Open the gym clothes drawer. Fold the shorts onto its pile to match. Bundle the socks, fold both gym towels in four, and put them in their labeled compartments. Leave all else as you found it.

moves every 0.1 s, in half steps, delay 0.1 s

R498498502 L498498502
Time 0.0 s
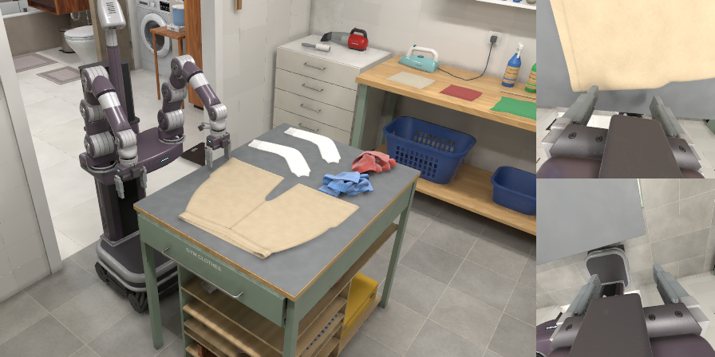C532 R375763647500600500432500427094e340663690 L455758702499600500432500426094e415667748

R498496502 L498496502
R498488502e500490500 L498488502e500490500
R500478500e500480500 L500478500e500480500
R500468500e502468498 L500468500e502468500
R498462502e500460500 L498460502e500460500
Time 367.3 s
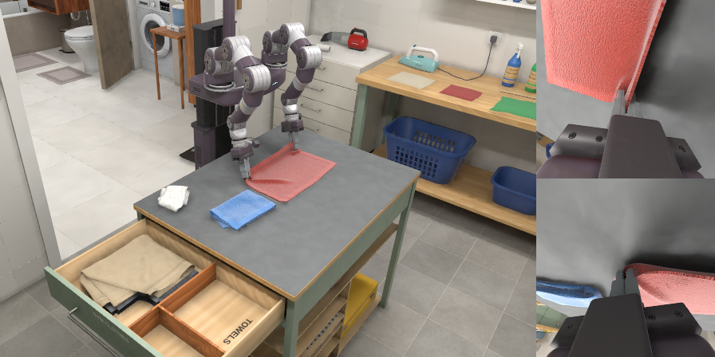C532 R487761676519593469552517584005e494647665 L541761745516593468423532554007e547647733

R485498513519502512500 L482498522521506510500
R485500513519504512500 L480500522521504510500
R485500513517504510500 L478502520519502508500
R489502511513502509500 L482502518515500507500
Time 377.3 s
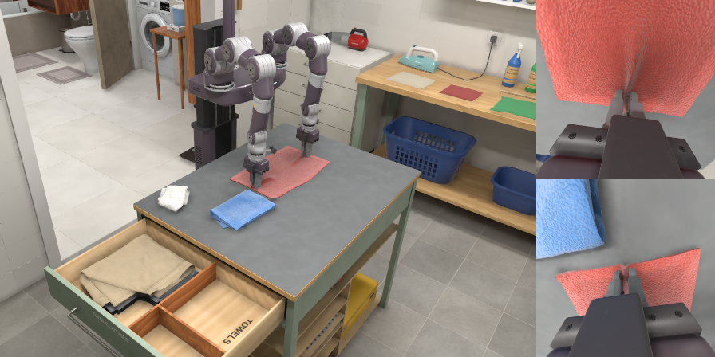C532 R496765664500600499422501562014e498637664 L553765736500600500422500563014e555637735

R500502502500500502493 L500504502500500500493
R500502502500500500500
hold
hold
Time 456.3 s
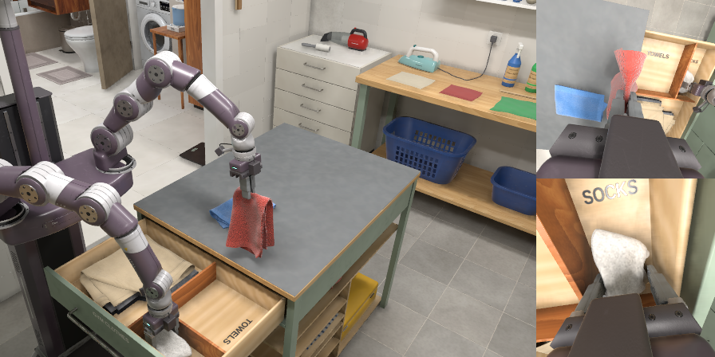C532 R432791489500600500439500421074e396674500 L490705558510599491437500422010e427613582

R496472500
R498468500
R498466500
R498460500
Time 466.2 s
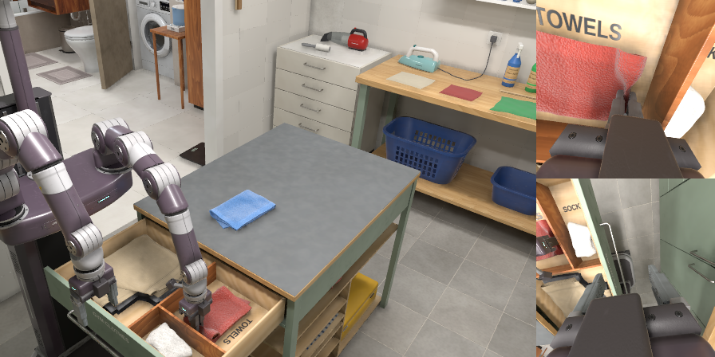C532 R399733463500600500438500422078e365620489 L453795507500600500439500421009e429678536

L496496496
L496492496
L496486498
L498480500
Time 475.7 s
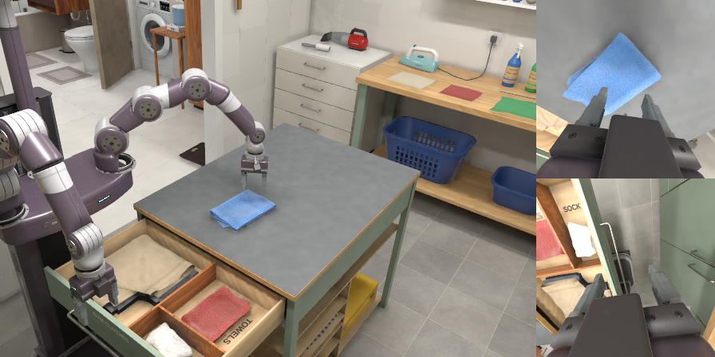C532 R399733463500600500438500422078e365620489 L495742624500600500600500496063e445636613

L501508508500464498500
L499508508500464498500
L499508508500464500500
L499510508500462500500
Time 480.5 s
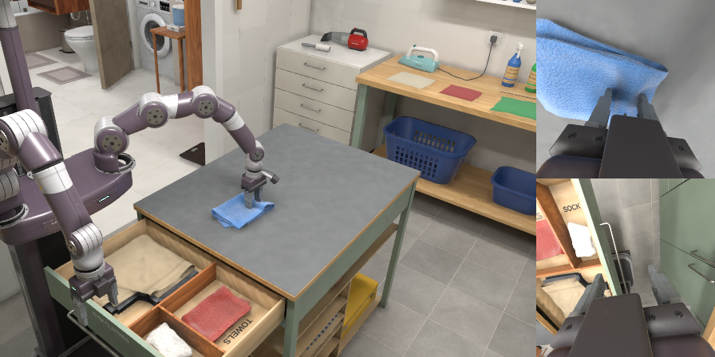C532 R399733463500600500438500422078e365620489 L494763630500600500563500578040e451652618

hold
hold
L498504502502500498493
hold
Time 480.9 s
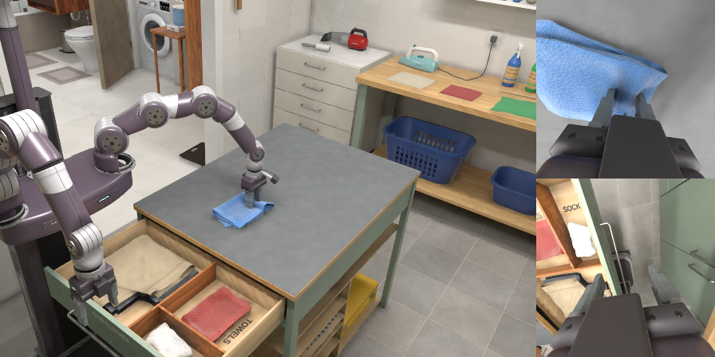C532 R399733463500600500438500422078e365620489 L494763630500600500563500578034e451652618

hold
L498504500500500500500
L498504500500500500492
hold
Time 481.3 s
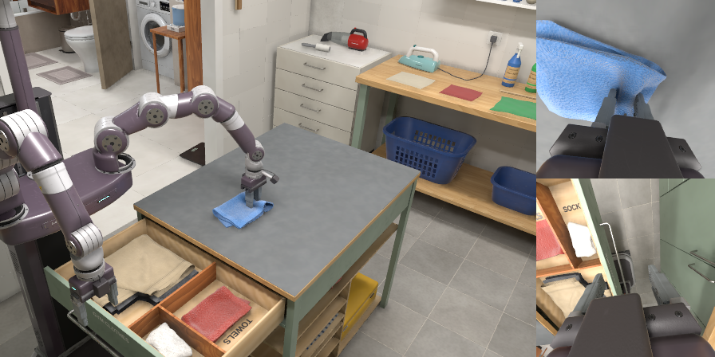C532 R399733463500600500438500422078e365620489 L494762630500600500563500578028e451652618

hold
hold
L498506502500500500492
hold
hold
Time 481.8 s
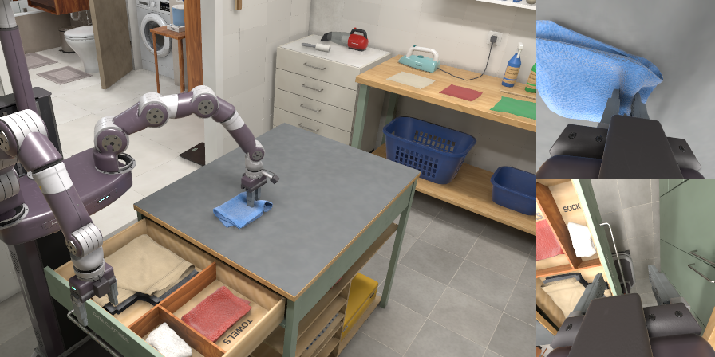C532 R399733463500600500438500422078e365620489 L494762630500600500563500578023e451652618

hold
L498506500502500500490
hold
L496506500500500500500
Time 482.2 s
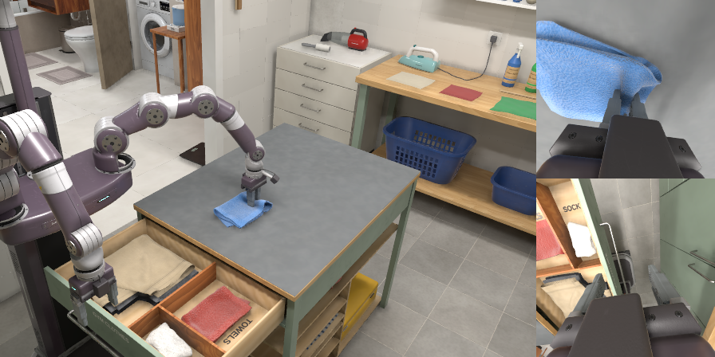C532 R399733463500600500438500422078e365620489 L494762630500600500563500578020e451652618

hold
L496506500500500500490
L496506500500500500490
L496508500500500500491
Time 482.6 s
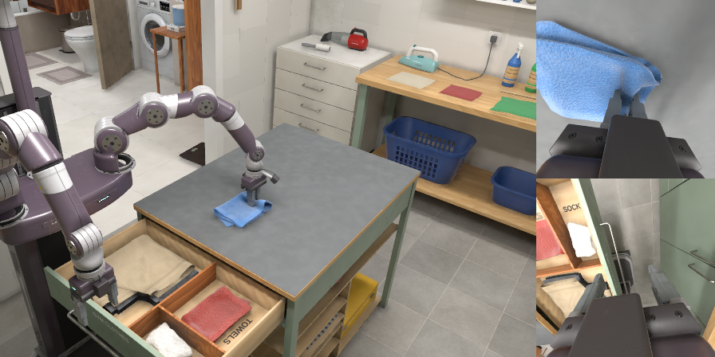C532 R399733463500600500438500422078e365620489 L494762630500600500563500578018e451652618

L498508500500500500491
L498506500500500500491
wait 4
L496500500
L496492500
L496480500
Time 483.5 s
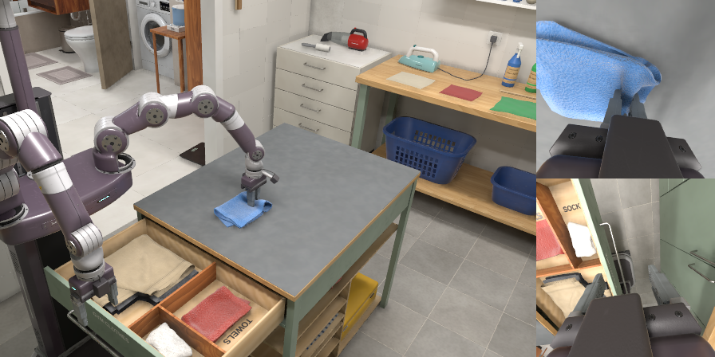C532 R399733463500600500438500422078e365620489 L494762630500600500563500578018e450652618

L496466500
L494454497
L493448495
L491440489
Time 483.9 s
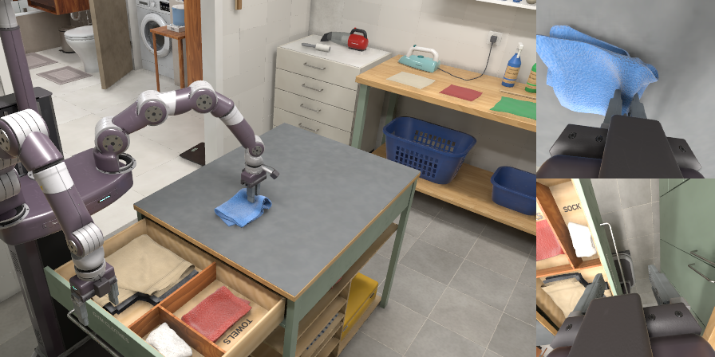C532 R400733463500600500438500422078e365620489 L494756630501600500563499578017e449647617

L489436485
L486432483
L486430483
L488428479498506502500
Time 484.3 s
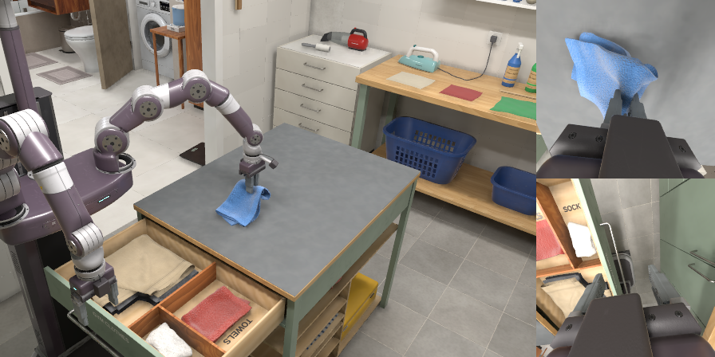C532 R399733463500600500438500422078e365620489 L493743627501600500563499578017e444636614

L488426477498512502500
L489424473500516502500
L493426471500518502500
L495444470500522500500
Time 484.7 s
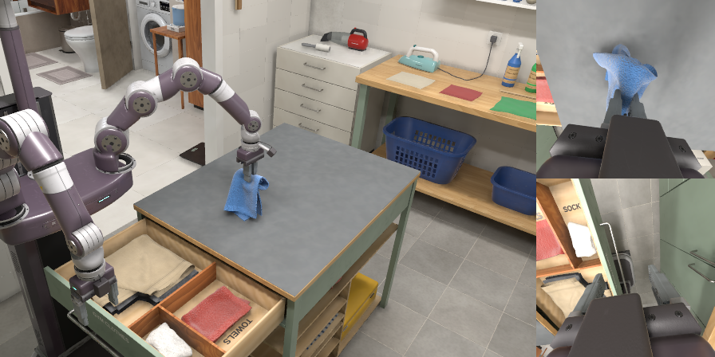C532 R399733463500600500438500422078e365620489 L491728622501600500568499573017e438626610

L497462472498526500500
L498480476498532502500
L500488480500536502500
L502494480500538500500
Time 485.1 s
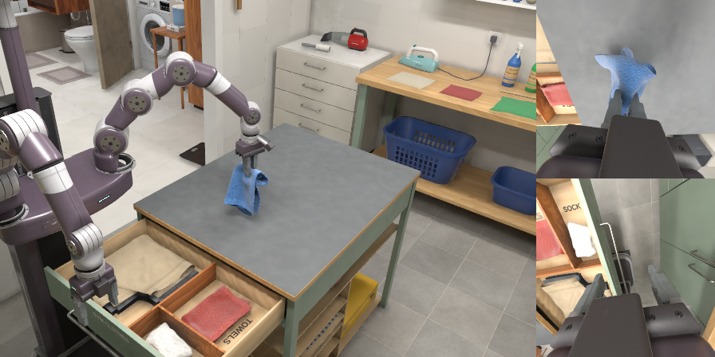C532 R399733463500600500438500422078e365620489 L490720617500600500580500560017e435621607

L502492482500540500500
L500492482500540500500
L500494482500540500500
L502496482498540500500
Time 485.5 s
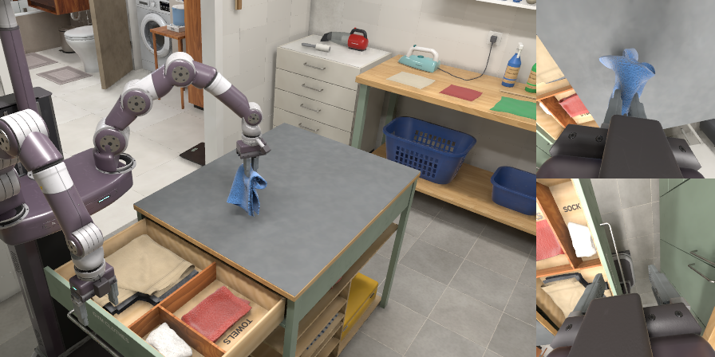C532 R400733463500600500438500422078e365620489 L491719613500600500593500537017e435621605

L502496484498540500500
L502494484500538500500
L502494482500538500500
L502494482500538500500
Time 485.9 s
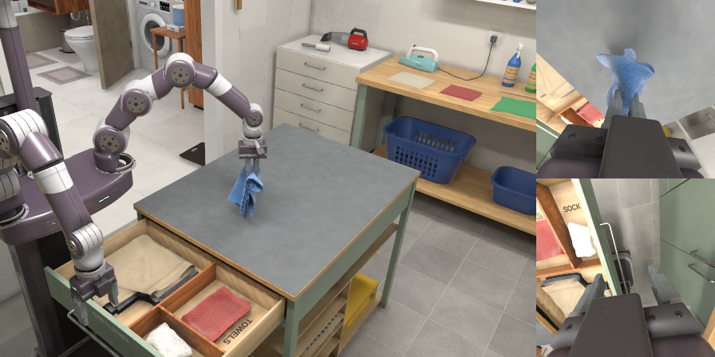C532 R400733463500600500438500422078e365620489 L492718609500600500600500510017e435621603

L502496484500538500500
L503496486500540500500
L504496484500540500500
L504496484500538500500
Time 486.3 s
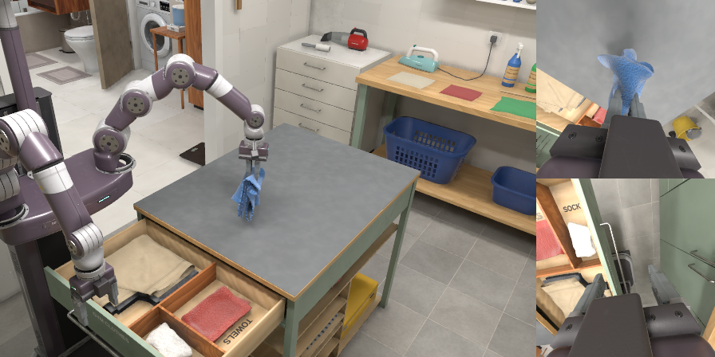C532 R399733463500600500438500422078e365620489 L494718606500600500598500483017e436621601

L502496484500538500500
L502496484500538500500
L502496482500538500500
L502498482500540500500
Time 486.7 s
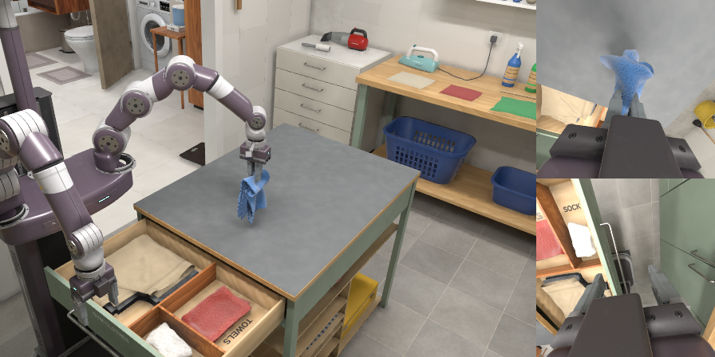C532 R399733463500600500438500422078e365620489 L495718602500600500590500457016e437622600

L502498482500540500500
L504498480500538498500
L504498480500538498500
L504498480502538498500
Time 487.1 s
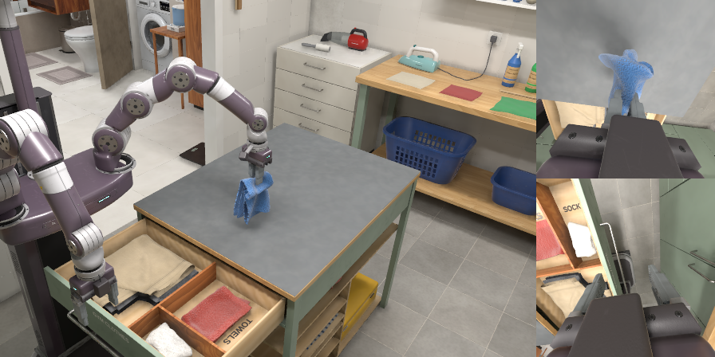C532 R400733463500600500438500422078e365620489 L496718598500600500575500434016e437623598

L504496480502540498500
L504496480500540498500
L504496480500538498500
L504498480500538498500
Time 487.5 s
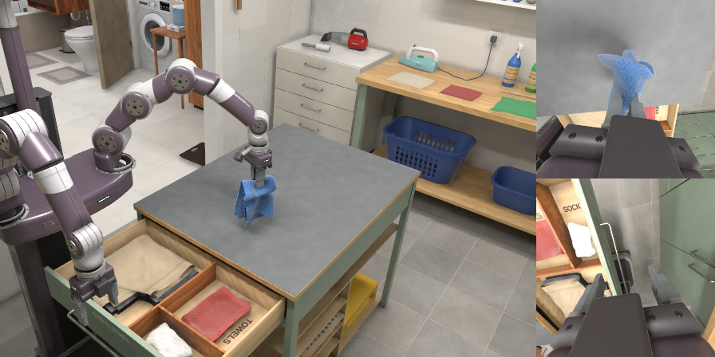C532 R399733463500600500438500422078e365620489 L498718594502600500555499416016e438623596

L504498480502540498500
L504498478502540498500
L504498478500538498500
L506498477500538498500
